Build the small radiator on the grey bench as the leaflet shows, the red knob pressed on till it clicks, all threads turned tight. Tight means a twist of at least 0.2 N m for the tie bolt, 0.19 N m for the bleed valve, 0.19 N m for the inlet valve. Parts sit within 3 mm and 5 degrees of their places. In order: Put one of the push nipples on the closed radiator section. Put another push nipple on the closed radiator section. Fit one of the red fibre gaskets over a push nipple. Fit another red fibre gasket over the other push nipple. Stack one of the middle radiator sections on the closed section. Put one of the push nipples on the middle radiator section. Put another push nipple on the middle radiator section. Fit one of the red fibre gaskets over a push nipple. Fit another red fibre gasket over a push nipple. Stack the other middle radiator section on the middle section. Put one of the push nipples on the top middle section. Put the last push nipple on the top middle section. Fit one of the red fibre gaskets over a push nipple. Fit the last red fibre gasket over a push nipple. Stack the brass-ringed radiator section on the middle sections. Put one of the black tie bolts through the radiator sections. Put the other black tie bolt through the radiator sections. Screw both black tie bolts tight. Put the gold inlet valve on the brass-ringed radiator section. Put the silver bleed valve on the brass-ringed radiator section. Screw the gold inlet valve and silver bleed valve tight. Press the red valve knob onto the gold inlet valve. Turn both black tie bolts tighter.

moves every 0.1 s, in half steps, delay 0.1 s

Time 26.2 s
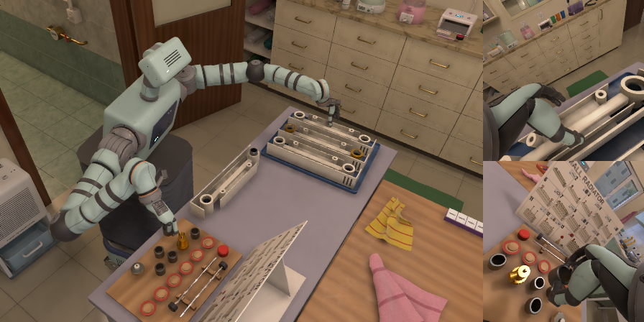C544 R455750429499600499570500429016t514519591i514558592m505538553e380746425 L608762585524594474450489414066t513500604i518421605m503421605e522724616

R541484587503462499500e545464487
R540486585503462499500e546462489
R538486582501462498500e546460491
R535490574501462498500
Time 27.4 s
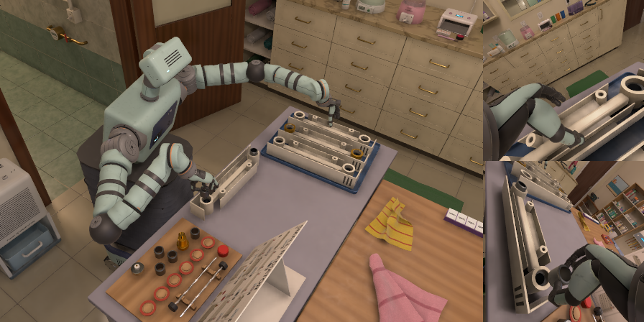C544 R479760474500600500600500503016t514519591i514558592m505538553e410744422 L608763585524594474450489414066t513500604i518421605m503421605e522724616

R500506506t499504498i502492496m500500499e508516503
hold
hold
R498508499
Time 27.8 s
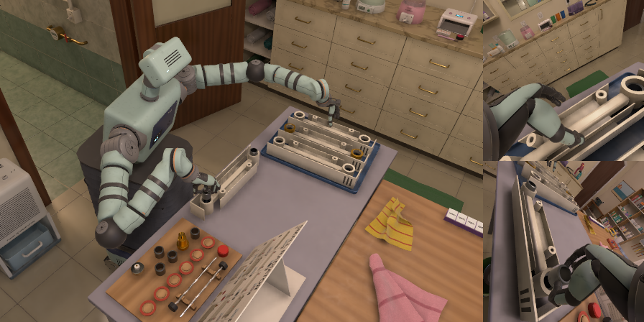C544 R480764476500600500600500507016t514519591i515558592m505538553e412749422 L608763585524594474450489414066t513500604i518421605m503421605e522724617

R498520499
R498522499e502548511
R498518499e511566521
R497512501e526584533
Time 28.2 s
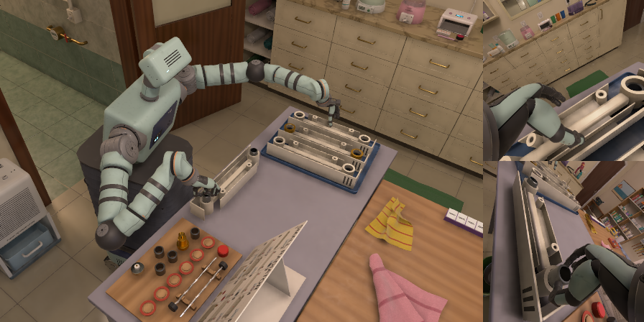C544 R480768475500600500600500507016t514519591i515558592m505538552e411755424 L608763585524594474450489414066t513500604i518421605m503421605e522724616

R497506501500500500500t499503499i500494498e535594545
R499502502t500501499i500498499e526562533
R499498502t500499500i500501500
R501500498500500500500t500498500
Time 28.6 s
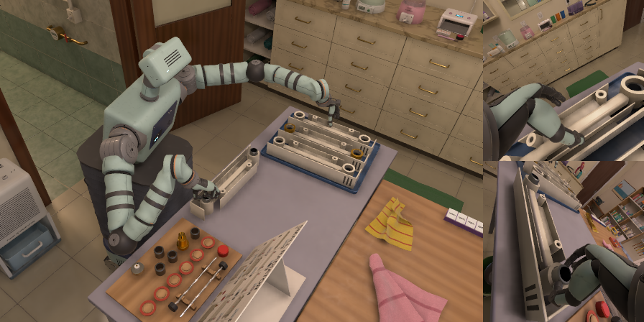C544 R479770475500600500600500507016t514519591i514558592m505537552e415770430 L608762585524593474450489414066t513500604i518421605m503421605e522724616

Rt500497500i500502500
Rt500497500i500502500
R496498499t499495500i499506500m500500502
Rt499497500m500500505
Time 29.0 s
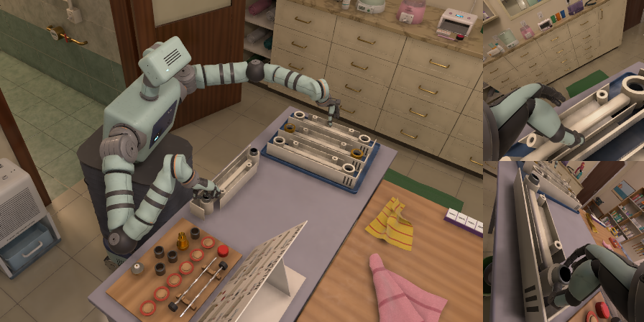C544 R480770475500600500600500507020t514516591i515560592m505537552e415771430 L608763586524593474450489414066t513500604i518421605m503421605e522724616

Rm500499507
Rm500499506
R498492499m500500505
R498484499m500500503
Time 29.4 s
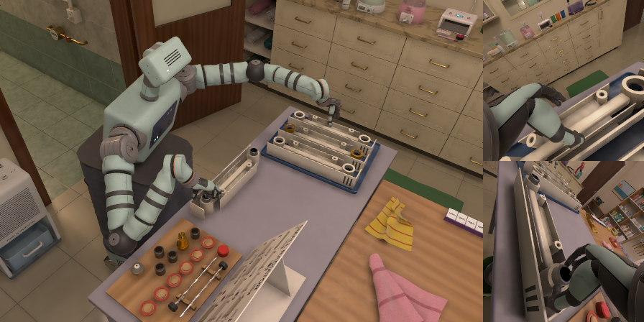C544 R479770475500600500600500507025t513513591i514565592m505537559e415770430 L608763585524594474450489414066t513500604i518421605m503421605e522724616

R498474499t501500500m500500502
R497464501
R497454501m500500501e517458487
R497450501e519458488
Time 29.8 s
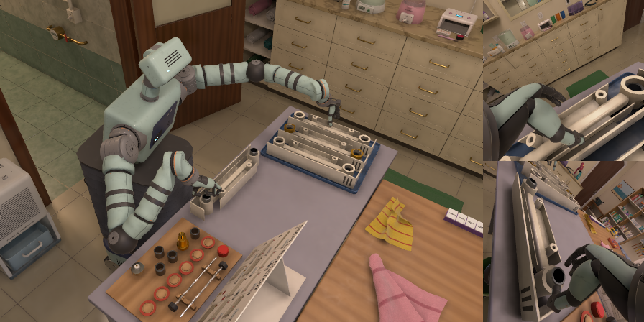C544 R480765475500600500600500507025t513513591i514565592m505536562e417764428 L608762585524594474450489414066t513500604i518421605m503421605e522724616

R497468501
hold
hold
hold
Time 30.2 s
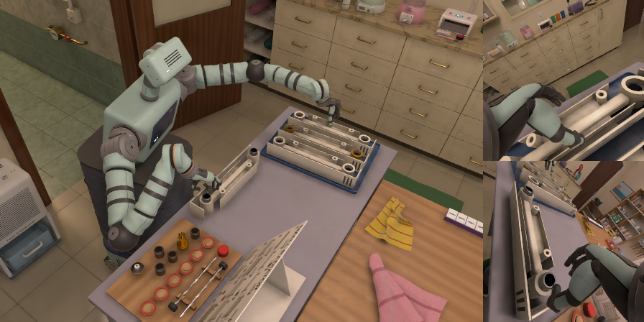C544 R479759475500600500600500507025t514513591i514565592m505537562e419757426 L608763585524594474450489414066t513500604i518421605m503421605e522724616

hold
R497494501e493486495 L496494501
R497480501e455410477 L495478502e498504489
R495462502e427340473 L495456502499500497500e493500478
R495450502499500497500e431330490 L492448504e488490468
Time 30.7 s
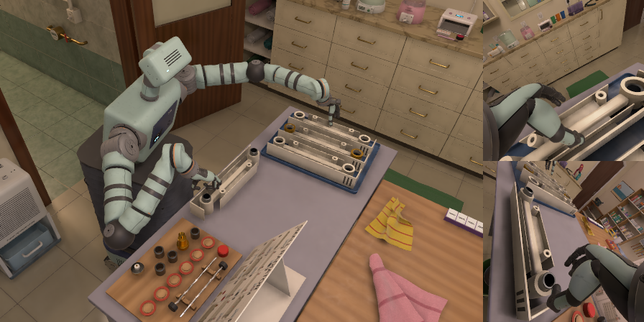C544 R480757475499600500600501507025t514513591i514565592m505537562e414748423 L608761585524593474450489414066t513500604i518421605m503421605e521724616

R496452501e452364504 L492454504e486484457
R501462498e472404507 L497470501e486484450
R505480498502500501500e487438506 L501490498502500501500e490496452
R504498499e495470502 L501506498e497512467
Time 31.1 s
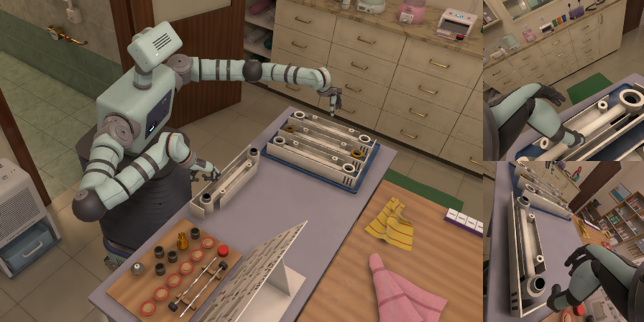C544 R479747475500600499600500507025t514513591i514565592m505537562e403716423 L608750586525593473450489414066t513500604i518421605m503421605e518720609

R503502499502500501500 L500506500502500501500e500510483
Le501502492
hold
hold
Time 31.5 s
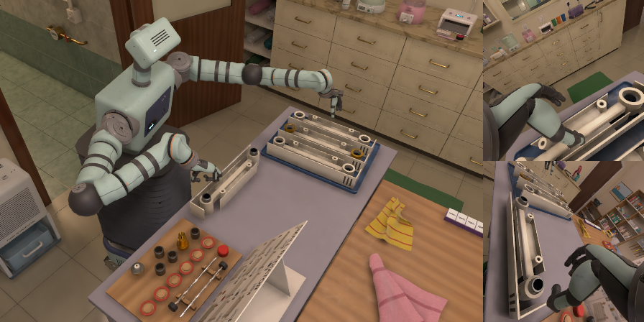C544 R480748475499600501600501507025t514513591i514565592m505537562e402712423 L608752585524594475450489414066t513500604i518421605m503421605e518722605

R478506460500512500500t499497500i499504499 L493518502496498494500
R465518415500524500500 L493544502493498489500
R461520403498528499500 L491546501493498489500
R461520403498528499500i500501500 L493540502493500491500
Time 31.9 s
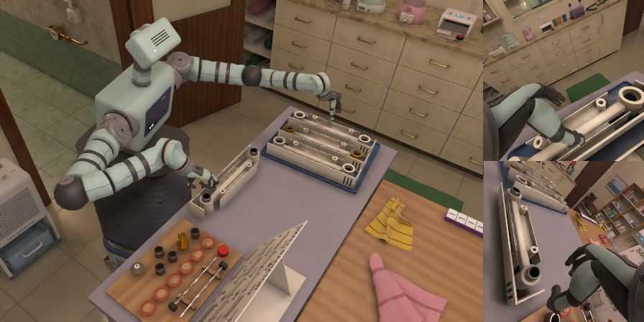C544 R476750466499600501600501498029t513511591i513568591m505537562e390705425 L608756585528592473450490414066t513500604i518421605m503421605e517728610

R461522403500528500500 L496524505496500494500
R463522404500528500500
R463520404498528499500 L498498499
R461522403498528499500e484480520
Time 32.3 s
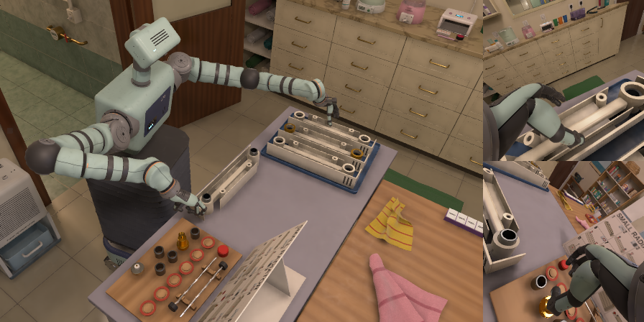C544 R468756444500600501597500477030t513510591i513569591m505537562e377684436 L608762586532590470450489414066t513500604i518421605m503421605e516733614

R459522402500528500500e490494509
R461520403500528500500
R462520405497528501500
R462522405497528501500
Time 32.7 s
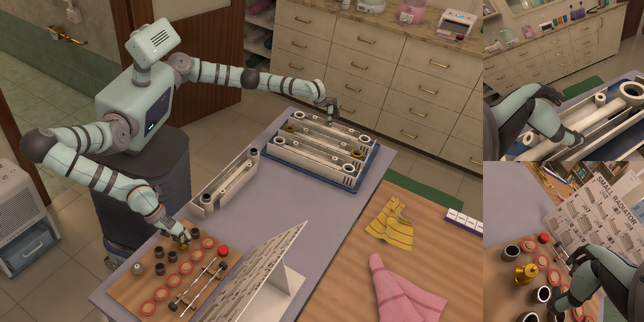C544 R459761422500600501590500456030t513510591i513569591m505537562e374680440 L608762585532590470450489414066t513500604i518421605m503421605e516733613

R463522404498530499500
R464522404498530499500
R465522409500532500500
R466524413500532500500
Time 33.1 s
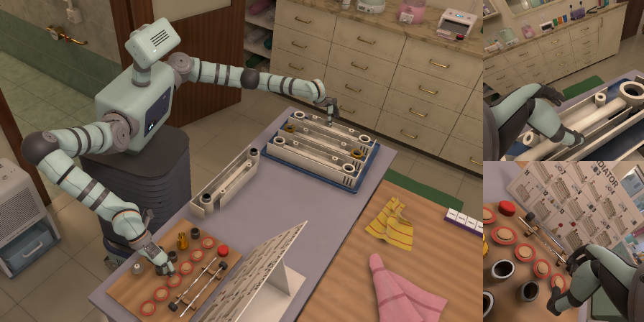C544 R450767400500600500578500438030t513510591i513569591m505537562e375682439 L608762585532590470450489414066t513500604i518421605m503421605e516733613

R470528419498526499500
R475530434498518499500
R486520463500510500500
hold
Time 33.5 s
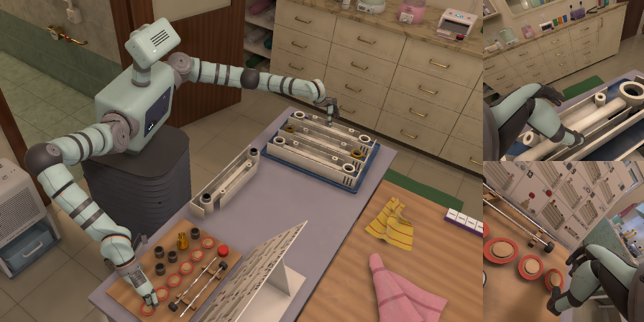C544 R443773381501600500565499424030t513510591i513569591m505537562e377688434 L608762585532590470450489414066t513500604i518421605m503421605e516733613

hold
hold
hold
R501500503
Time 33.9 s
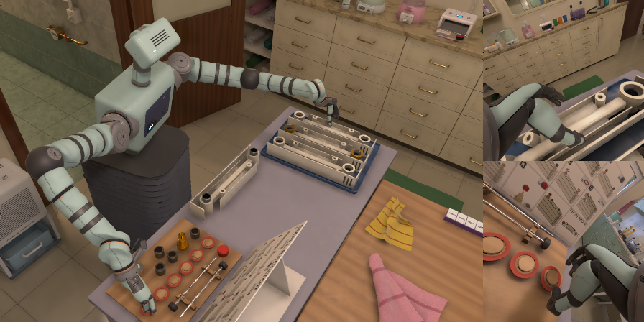C544 R443774380501600500563500423030t513510591i513569591m505537562e377689433 L608762585532590470450489414066t513500604i518421605m503421605e516733613

R504504501
R504510501
R501518503
R499520504
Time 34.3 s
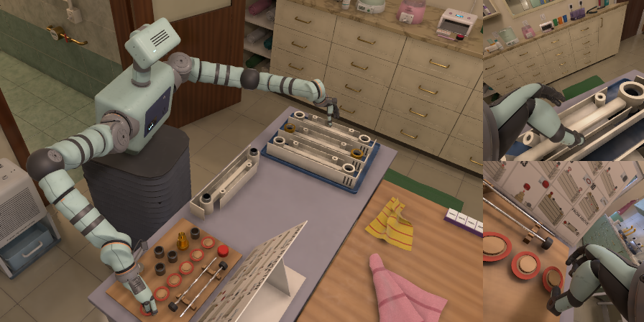C544 R444776380500600500563500423030t513510591i513569591m505537562e378691433 L608762585532590470450489414066t513500604i518421605m503421605e516733613

R499518504
R499514502
R499508502
hold
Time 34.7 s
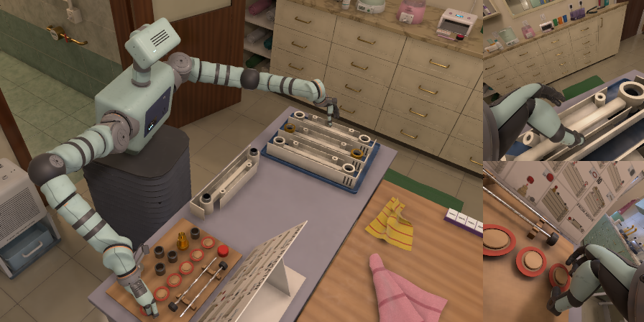C544 R444781380501600500563500423030t513510591i513569591m505537562e378693431 L608762585532590470450489414066t513500604i518421605m503421605e516733613

R497498503
Rt500503500i500497500
Rt501505499i500495500
Rt501506500
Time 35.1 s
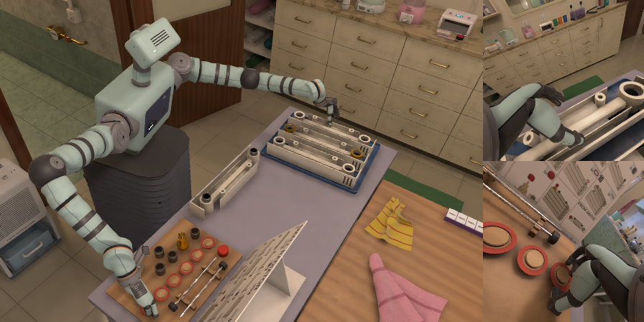C544 R444782380501600500563500423030t513510591i513569591m505537562e379694431 L608762585532590470450489414066t513500604i518421605m503421605e516733613

R499496502i501495500
Rt500499500i500499500
Rt500502499i501496499m500500499
Rm500500497
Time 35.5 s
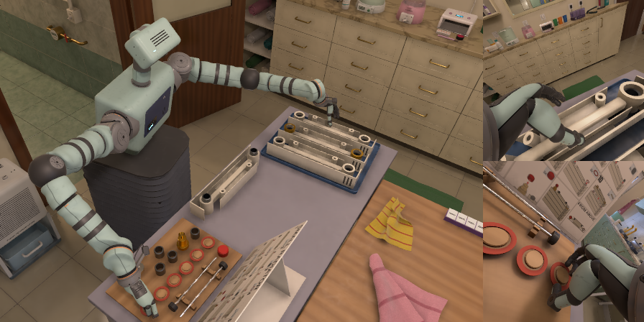C544 R444782380501600500563500423024t513514591i513565591m505537562e379694431 L608762585532590470450489414066t513500604i518421605m503421605e516733613

Rt500504499
Ri500496499m500500497
Rt500505499i500495499m500500497
Rt500506499i500494499
hold
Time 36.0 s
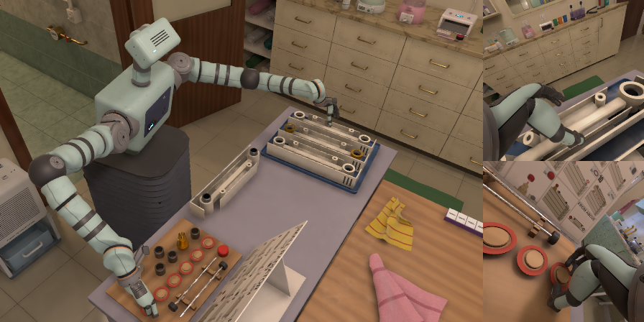C544 R444782380501600500563500423024t513514591i513564591m505537559e379694431 L608762585532590470450489414066t513500604i518421605m503421605e516733613

R499494502t500507499i501493499m500500497
R499492502t500508498i501492498
R497488503
R497482503t501509498m500501498
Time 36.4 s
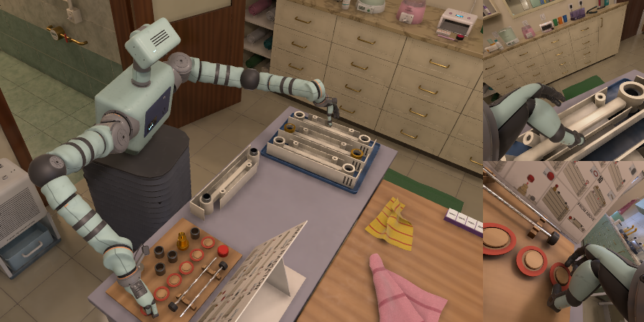C544 R444781380501600500563500423024t513514591i513564592m505537555e379694431 L608762585532590470450489414066t513500604i518421605m503421605e516733613

R499472504
R502462507
R511442527500494500500
R525428554500486500500
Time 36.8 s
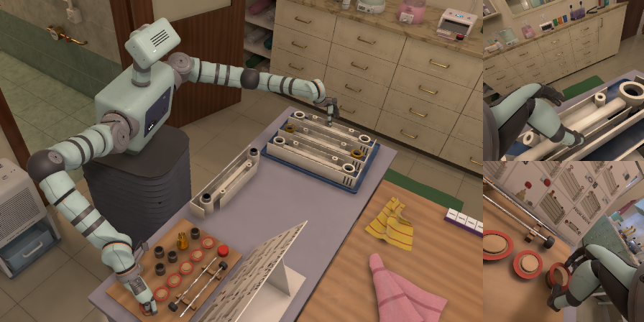C544 R444776380501600500563500423024t514514591i513564592m505538554e378690433 L608762585532590470450489414066t513500604i518421605m503421605e516733613

R533442578500482500500
R543466594500482500500
R547482600500482500500e498502499
R547492600500482500500
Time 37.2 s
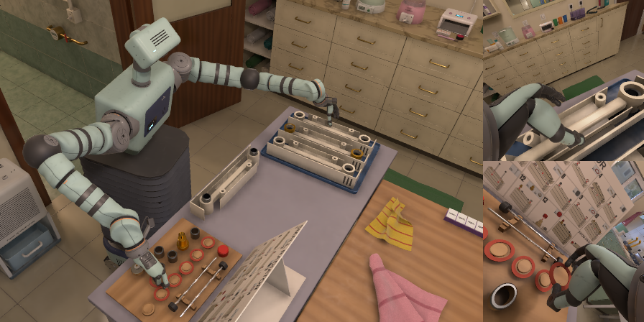C544 R451765396500600500572500431024t514514591i513564592m505538554e376682438 L608762585532590470450489414066t513500604i518421605m503421605e516733613

R546494602500482500500
R546494602503482499500
R547496600503482499500
R545496599500484500500
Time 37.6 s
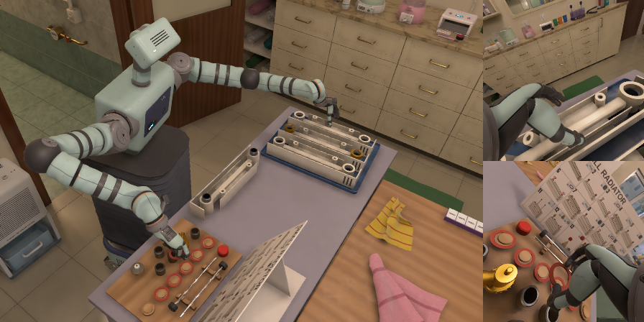C544 R462764418500600500581500441024t514514591i513564592m505538554e377685435 L608762585532590470450489414066t513500604i518421605m503421605e516733613

R545496599500484500500
R545496599503482499500
R547494600503482499500
R545496599500484500500e582602468
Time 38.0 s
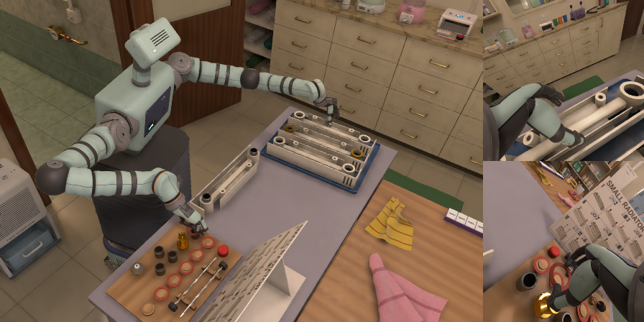C544 R473763440500600500588500452024t514514591i513564592m505538554e384700427 L608762585532590470450489414066t513500604i518421605m503421605e516733613

R546496597500484500500
R547494600500484500500
R545494599500484500500
R545496599501482498500
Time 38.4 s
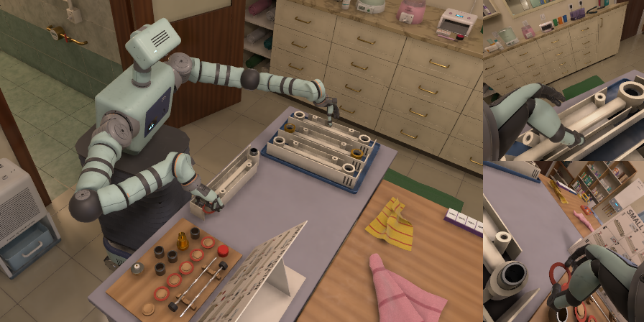C544 R484763462500600500593500463024t514514591i513564592m505538554e404720423 L608762585532590470450489414066t513500604i518421605m503421605e516733613

R545496599501482498500
R545496599500484500500
R545494599500484500500
R545494599501484498500
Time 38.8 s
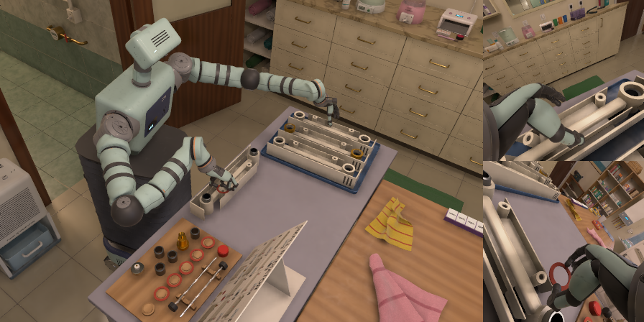C544 R495763484500600500597500476024t514514591i513564592m505538554e429729429 L608762585532590470450489414066t513500604i518421605m503421605e516733614

R544496597501484498500
R544496597501484498500
R545494599503484499500e575518574
R544494597502482501500e566518577
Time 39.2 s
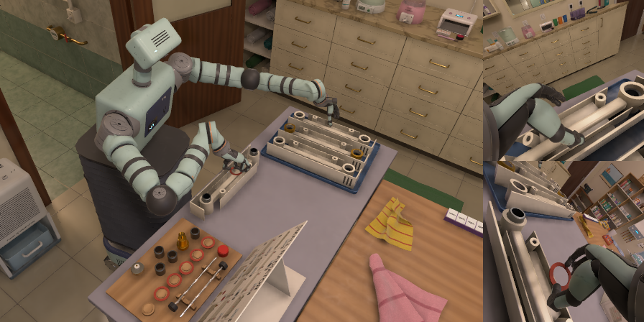C544 R506762506500600499599500488024t514514591i513564592m505538554e450731442 L608762585532590470450489414066t513500604i518421605m503421605e516733614

R544496597501482498500
R544500595501480498500
R541508587503484499500
R535514572503488499500
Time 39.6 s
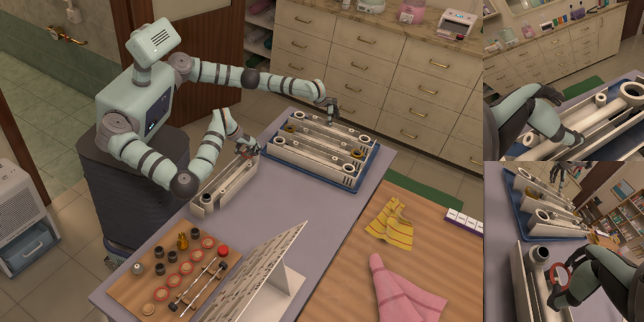C544 R516762528500600499600500502024t514514591i513564592m505538554e464733460 L608762585532590470450489414066t513500604i518421605m503421605e516733614

R519510541
Rt499508498i501491497m500500499
hold
R498498495
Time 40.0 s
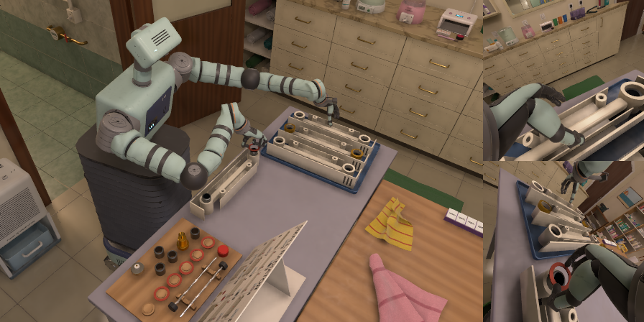C544 R522764538500600499600500508024t514514591i513564592m505538553e469735469 L608762585532590470450489414066t513500604i518421605m503421605e516733614

hold
R499500496
R499504491
R496508492
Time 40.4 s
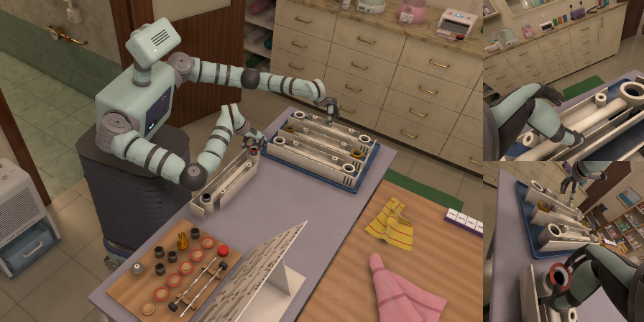C544 R522765538500600500600500508024t513514591i513564592m505538553e468735469 L608762585532590470450489414066t513500604i518421605m503421605e516733614

R497512497
R496514499
R496514499
R498512499
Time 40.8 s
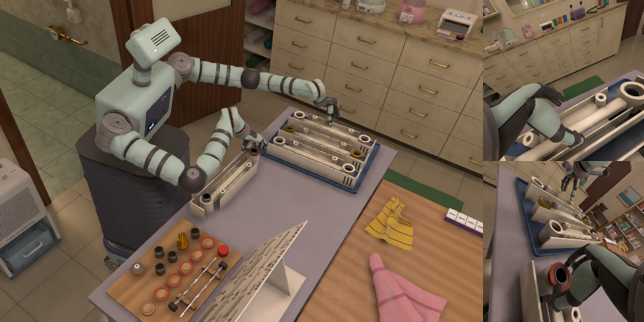C544 R522768537500600500600500508024t513514591i513564592m505538553e468737468 L608762585532590470450489414066t513500604i518421605m503421605e516733614

R498508499t500506498i501493498
Rt500502500i500498500
Rt500499500i500501500
Rt499498500
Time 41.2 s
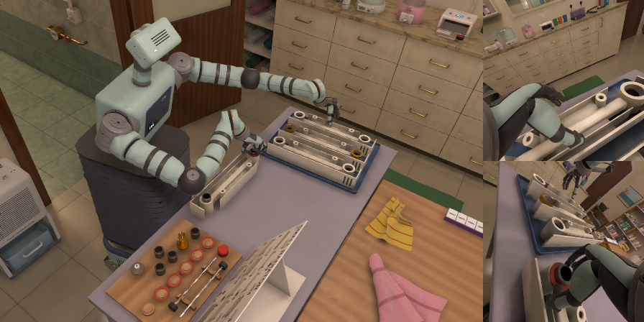C544 R522770537500600500600500508024t513514591i513564592m505538553e467739468 L608762585532590470450489414066t513500604i518421605m503421605e516733614

Rt500497500i500503500
Rt499496500i499504500m500499503
Rt500497500m500499506
Rm500498506
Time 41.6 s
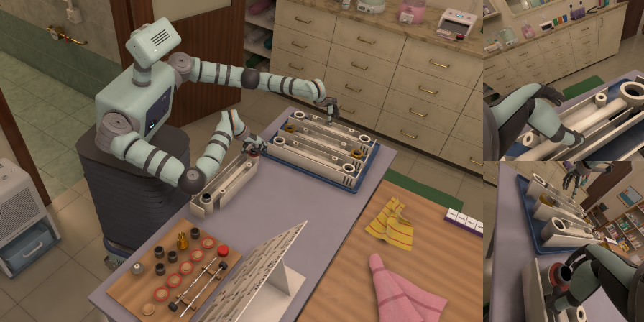C544 R522770537500600500600500508028t512511591i513567592m505537553e467739468 L608762585532590470450489414066t513500604i518421605m503421605e516733614

Rm500500506
Rm500500504
Rm500501503
hold
